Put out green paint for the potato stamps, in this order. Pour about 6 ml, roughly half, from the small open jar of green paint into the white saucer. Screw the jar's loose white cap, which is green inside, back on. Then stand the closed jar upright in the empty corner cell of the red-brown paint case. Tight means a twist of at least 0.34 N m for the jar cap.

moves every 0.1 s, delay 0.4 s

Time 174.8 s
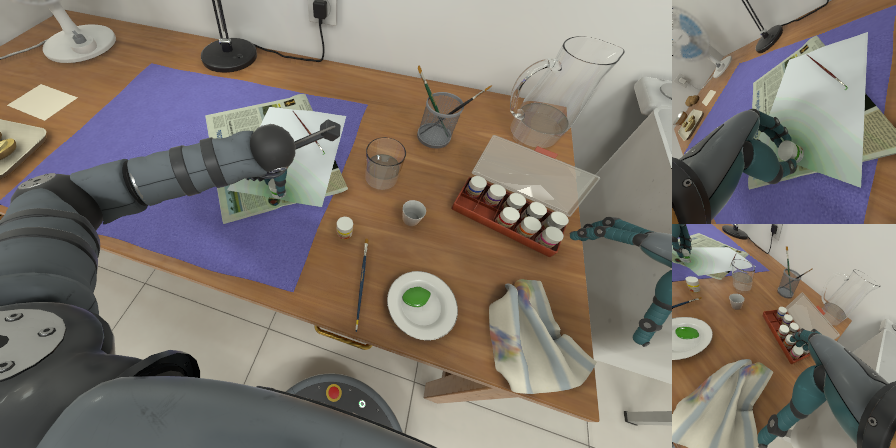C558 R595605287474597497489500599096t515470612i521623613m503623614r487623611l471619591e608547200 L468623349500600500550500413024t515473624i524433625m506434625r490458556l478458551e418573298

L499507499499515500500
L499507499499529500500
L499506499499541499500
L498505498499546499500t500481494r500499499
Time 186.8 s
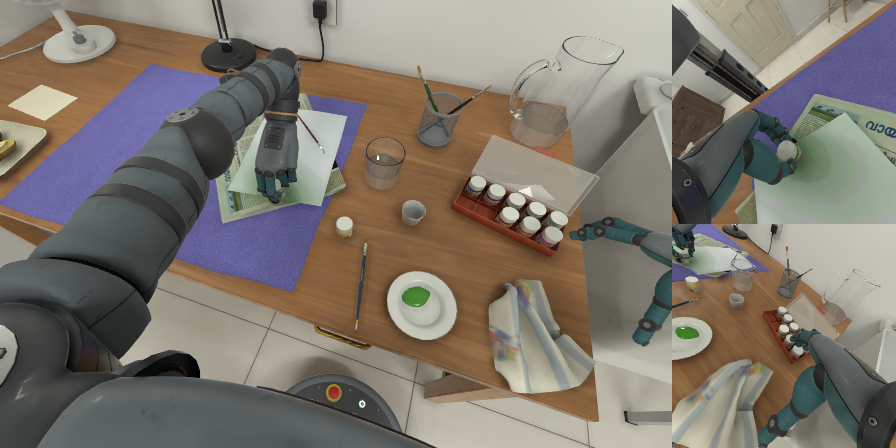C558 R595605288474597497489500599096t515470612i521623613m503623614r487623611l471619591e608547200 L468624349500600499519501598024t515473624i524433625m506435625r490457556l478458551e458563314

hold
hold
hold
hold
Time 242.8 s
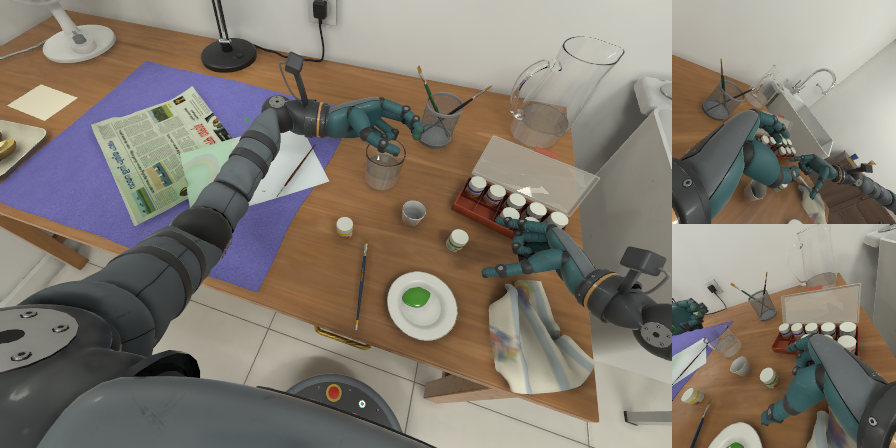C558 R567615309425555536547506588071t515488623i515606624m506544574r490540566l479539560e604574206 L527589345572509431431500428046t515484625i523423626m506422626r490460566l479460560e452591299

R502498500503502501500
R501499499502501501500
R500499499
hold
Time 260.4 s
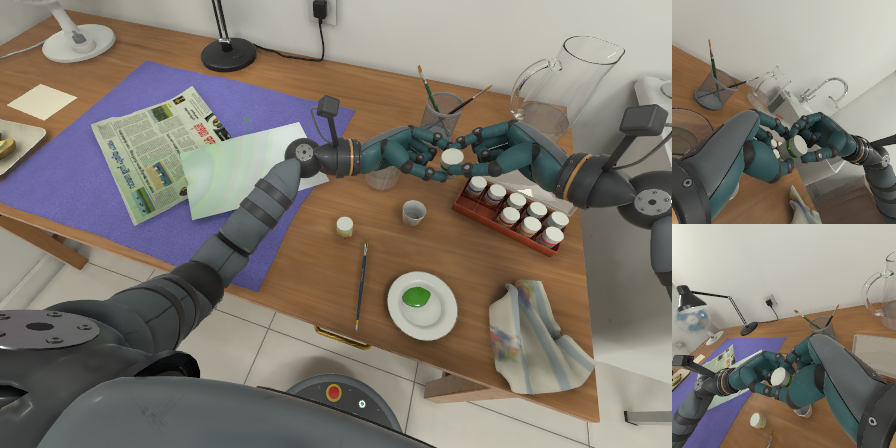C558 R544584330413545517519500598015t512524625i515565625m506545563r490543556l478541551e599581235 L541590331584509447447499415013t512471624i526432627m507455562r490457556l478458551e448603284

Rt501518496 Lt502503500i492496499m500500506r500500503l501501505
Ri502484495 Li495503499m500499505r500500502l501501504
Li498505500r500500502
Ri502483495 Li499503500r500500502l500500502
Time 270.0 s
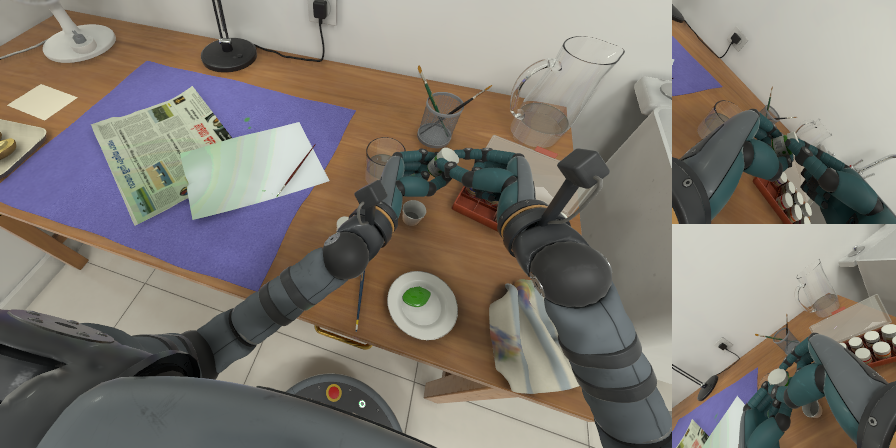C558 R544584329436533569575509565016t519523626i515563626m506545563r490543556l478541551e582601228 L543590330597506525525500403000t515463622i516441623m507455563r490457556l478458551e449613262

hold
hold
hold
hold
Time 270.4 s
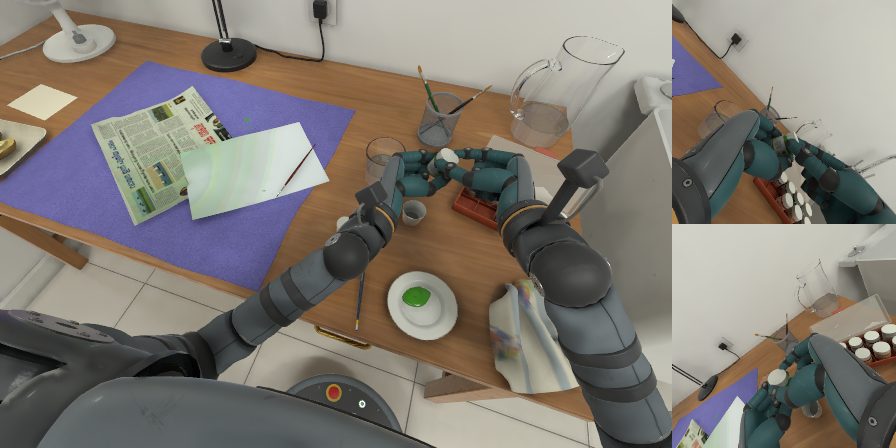C558 R544584329436533569575509565016t518522626i516562626m506545563r490543556l478541551e582601228 L543590330597506525525500403000t515463622i516441623m507455563r490457556l478458551e449613262

hold
hold
Rt497536487
L499500499500500500500
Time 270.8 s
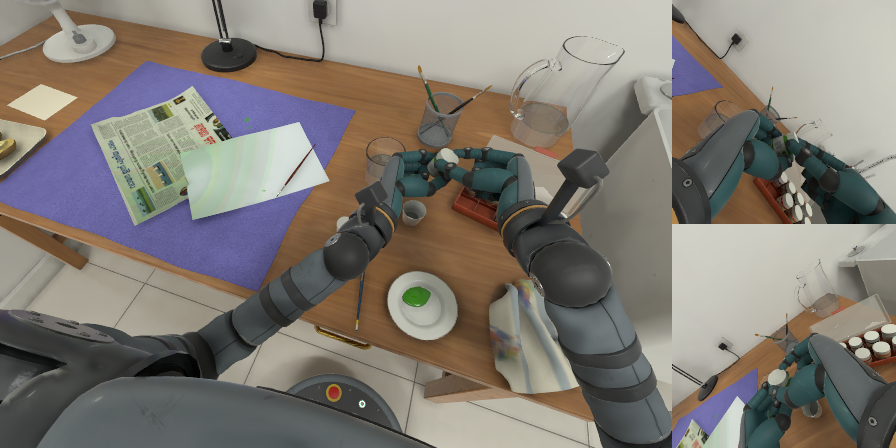C558 R544584329436533569575509565016t517522625i516562626m506545563r490543556l478541551e582601228 L543590330597506525525500403000t515463622i516441623m507455563r490457556l478458551e449613262

hold
L498499499
hold
Lt503481492i504521492
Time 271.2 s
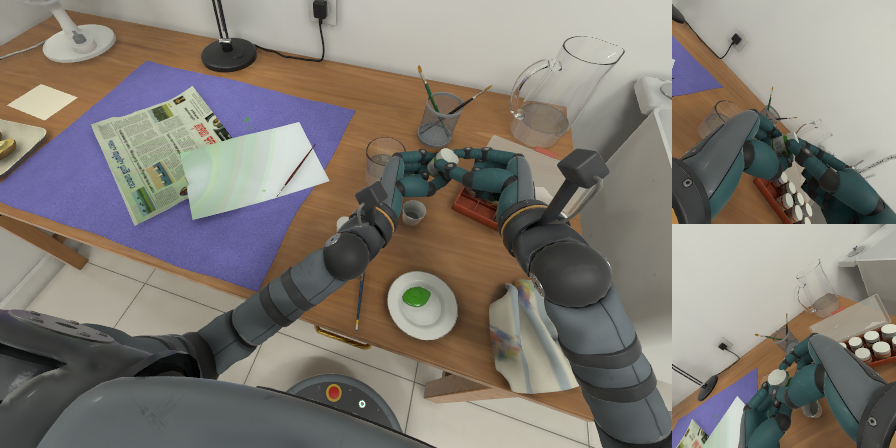C558 R544584329436533569575509565016t517522625i516562626m506545563r490543556l478541551e582601228 L543590330597506525525500403000t515463622i516441623m507455563r490457556l478458551e449613262

Rt497531490i503476490 Lt501491497i502510497
Rt497528492i503478492 Lt500501500i499500500
Rt498526493i504480493 Li498500499
Rt499525493i504481493 Lt501501499i499500499
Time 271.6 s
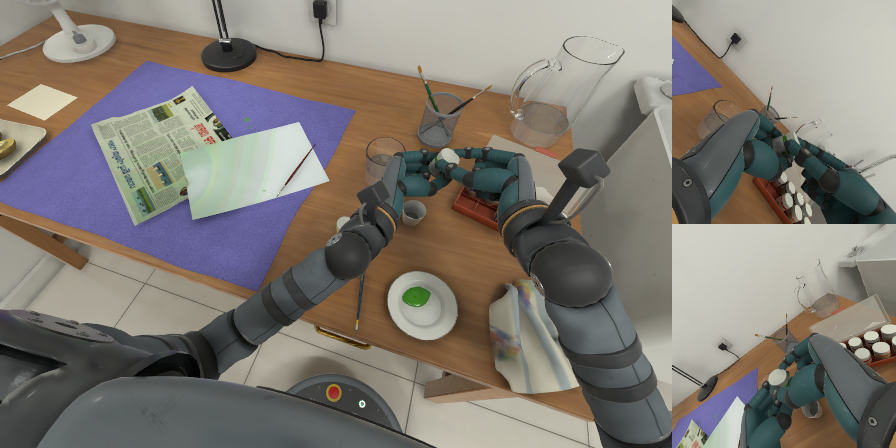C558 R544584329436533570575509565016t516523625i516563626m506545563r490543556l478541551e582601228 L543591330597506525525500403000t515463622i516441623m507455562r490457556l478458551e450613262

Ri502482494 Lt501501499i500500499
Rt501524494i501483494 Lt500502500i499499499
Rt502523494 Lt500513501i499491500m500501505r500502504l501502503
Rt503522494 Lt500518502i499487501m500501506r500501504l500501503
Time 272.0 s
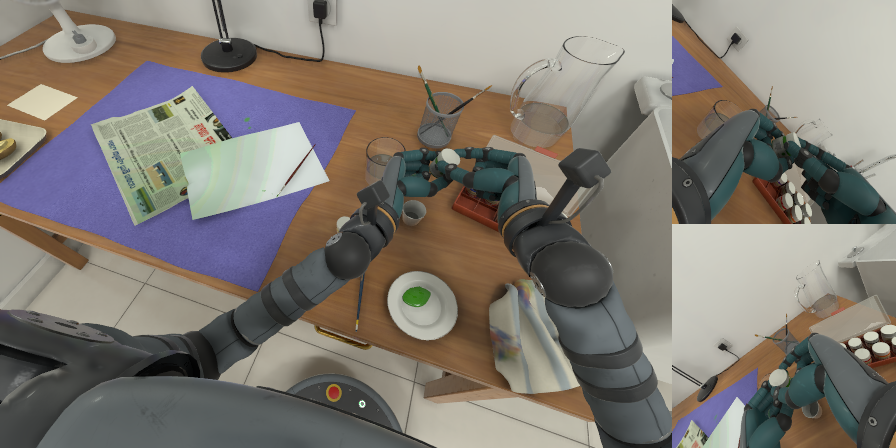C558 R544584329436533570576509565016t513522625i517563626m506545563r490543556l478541551e582601228 L543590330597506525525500403004t515466623i516437624m507455563r490457556l478458551e450613262

Rt504522495 Lt500516501i499487501m499500506r500502507l500502505
Rt506521495 Lt500506501i500496501m499500506l500501503
Ri503482494 Lt500499500i500502500m500500505r500500503l500500503
Lm500500504r500500502l501500502
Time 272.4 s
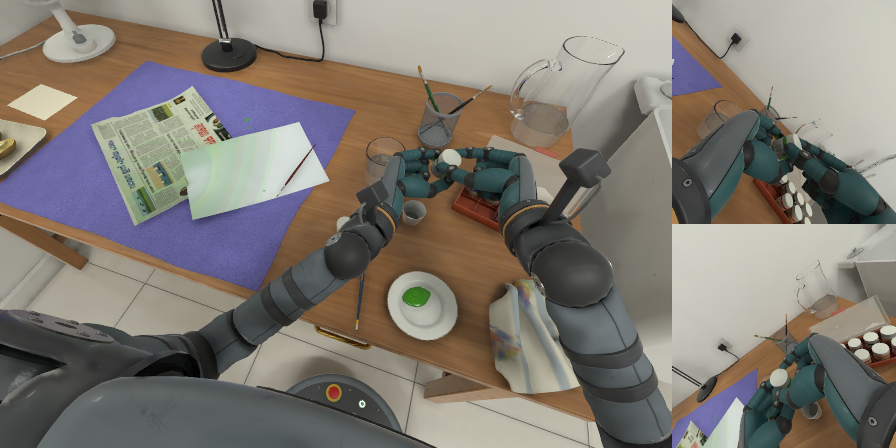C558 R544584329437533570576509565016t511523625i515564626m506545563r490543556l478541551e582601228 L543591330597506525525500403012t515471623i515431624m507456564r490458557l478459552e450613262

Lr500500502
Lr500500502l501500501
Ll500500501
Lr500500501
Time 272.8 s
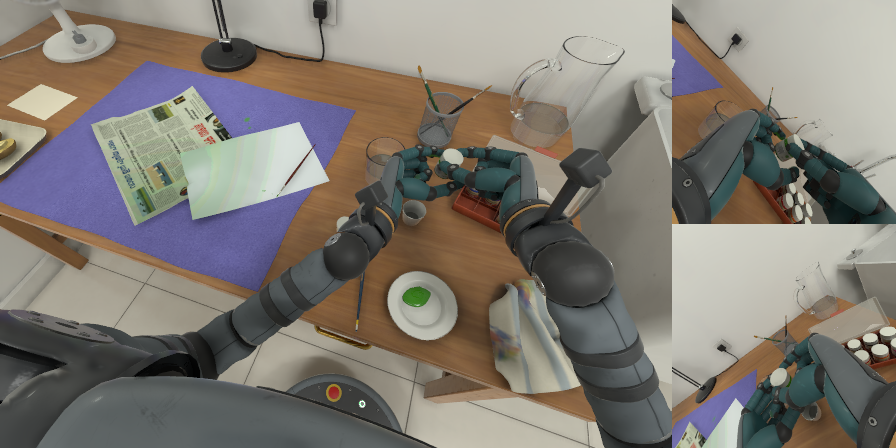C558 R545584329437533570576508564016t512524625i516564626m506545563r490543556l478541551e582601228 L543590330597506525525500403030t515484624i515422626m506456572r490459563l478460557e449613262

hold
hold
hold
Rt505521495i502483494
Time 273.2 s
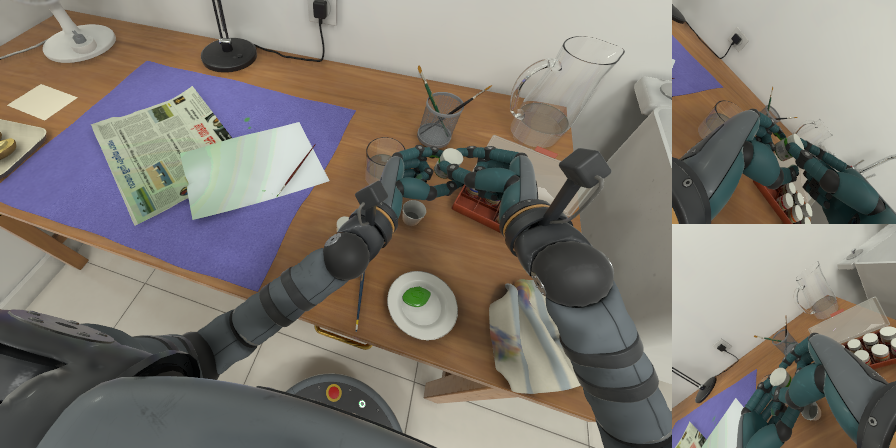C558 R545584329437533570576508565016t513524625i516564626m506545563r490543556l478541551e582601228 L543590330597506525525500403028t515483624i515423625m506456574r490459565l479460559e449613262

hold
hold
hold
hold
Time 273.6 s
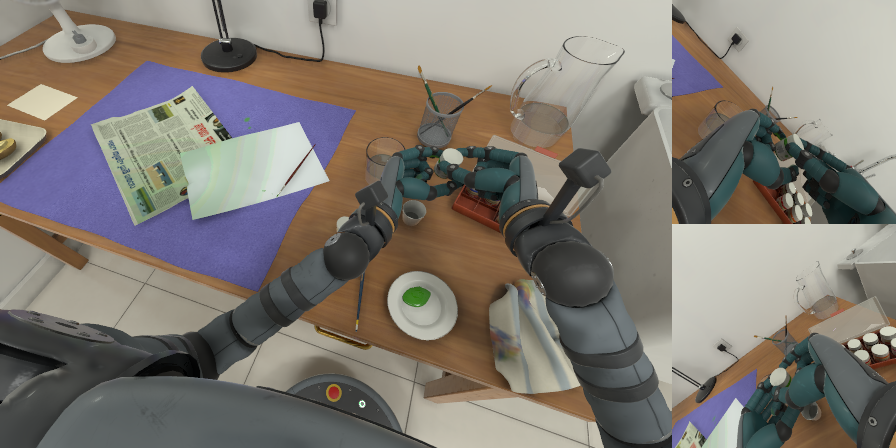C558 R545584329437533570576508565016t513524625i516564626m506545563r490543556l478541551e582601228 L543590330597506525525500403028t515483624i515423625m506456574r490459566l478461559e449613262

hold
hold
hold
hold
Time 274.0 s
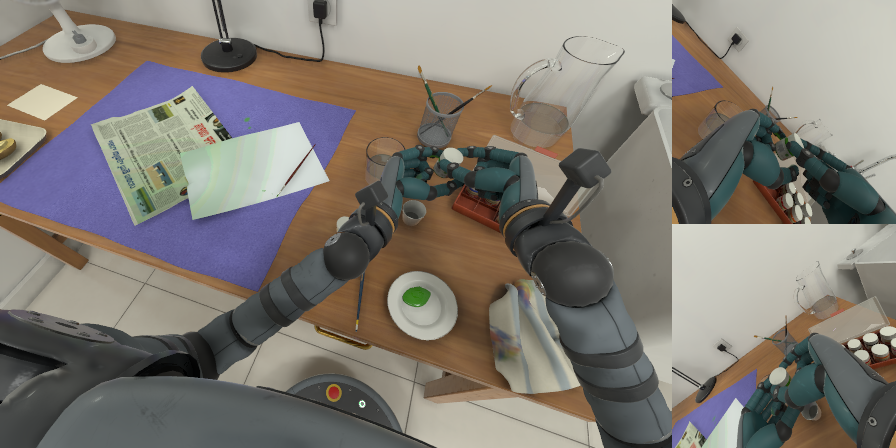C558 R545584329437533570576508565016t515524625i516565626m506545563r490543556l478541551e582601228 L543590330597506525525500403028t515483624i515423625m506456574r490459566l478461559e449613262

hold
hold
hold
hold
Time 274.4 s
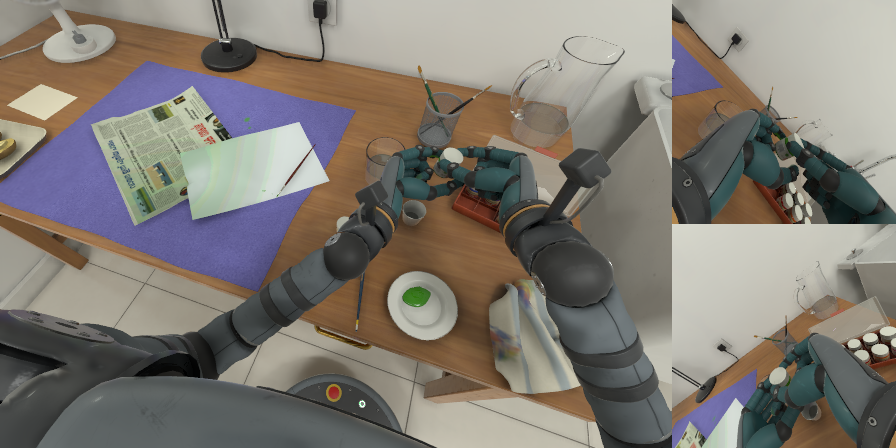C558 R545584329437533570576508565016t515524625i516565626m506545563r490543556l478541551e582601228 L543590330597506525525500403028t515483624i515423625m506456574r490459566l478461559e449613262

hold
hold
hold
hold
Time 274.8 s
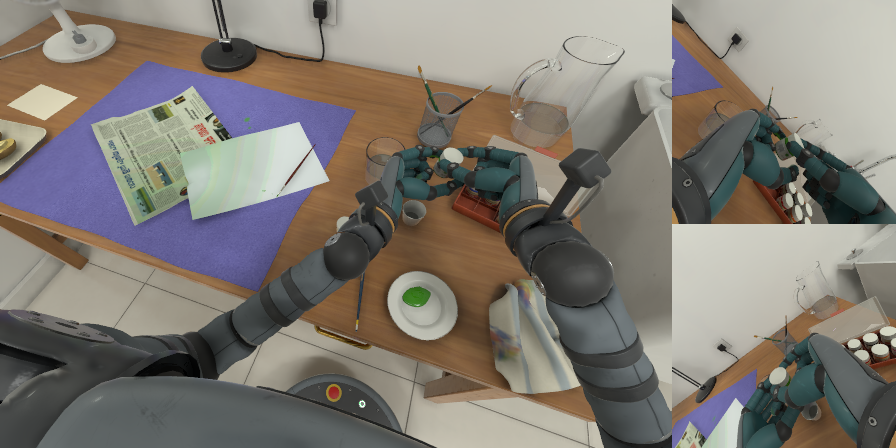C558 R545584329437533570576508565016t515524625i516565626m506545563r490543556l478541551e582601228 L543590330597506525525500403028t515483624i515423625m506456574r490459566l478461559e449613262

hold
hold
hold
hold
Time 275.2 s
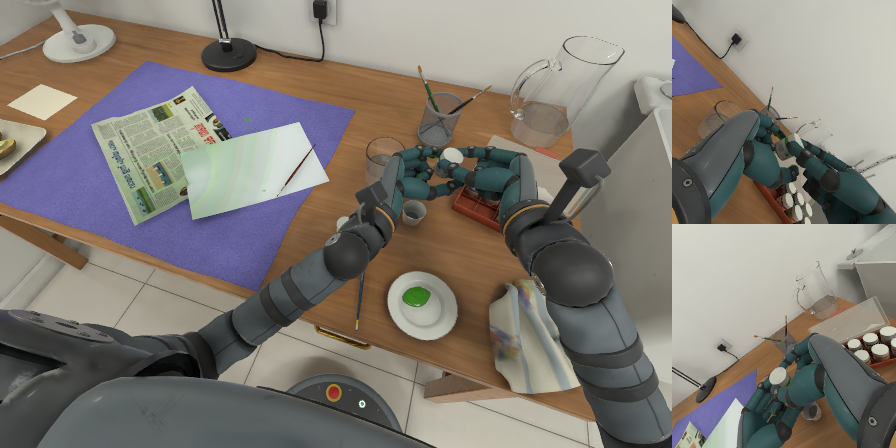C558 R545584329437533570576508565016t515524625i516565626m506545563r490543556l478541551e582601228 L543590330597506525525500403028t515483624i515423625m506456574r490459566l478461559e449613262

hold
hold
hold
hold
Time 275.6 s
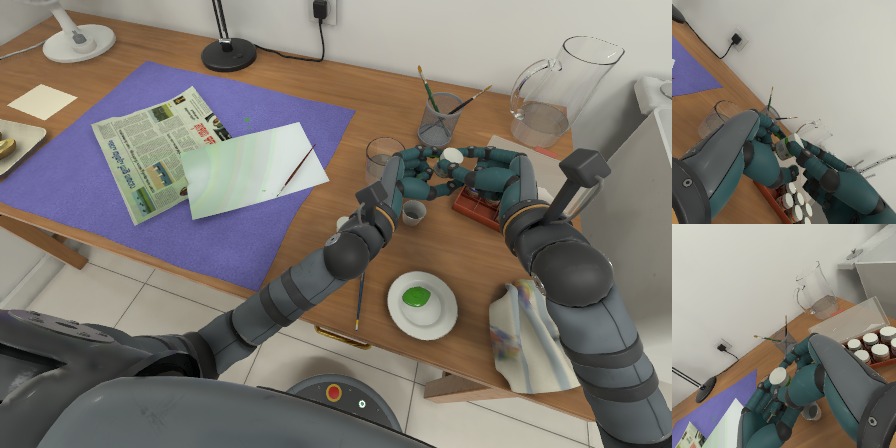C558 R545584329437533570576508565016t515524625i516565626m506545563r490543556l478541551e582601228 L543590330597506525525500403028t515483624i515423625m506456574r490459566l478461559e449613262

R499499500500499499500 L497499499
R499499500499498497500 L495499498t501495500i501505500m500500499r500500499
R500500500499496495500 L495499498500501500500t500498500i500502500m500501500r500501500
R500500500499494494500 Lt500496500i500504500
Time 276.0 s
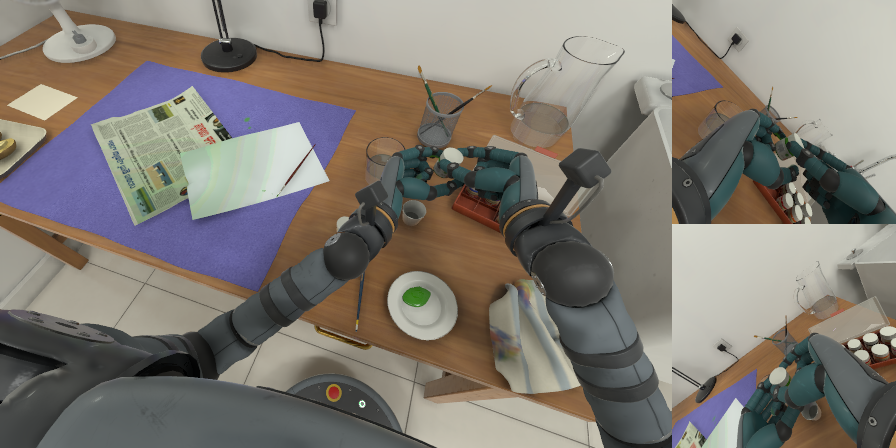C558 R545584329437533570576508565016t515524625i516565626m506545563r490543556l478541551e582601228 L543590330597506525525500403028t515483624i515423625m506456574r490459566l478461559e449613262

R500499500499494493500 Lt500501500i500499500m500500501r500500501
R500499500499495494500 L499499499i500499500
R500499499500496496500
R499499499500497497500
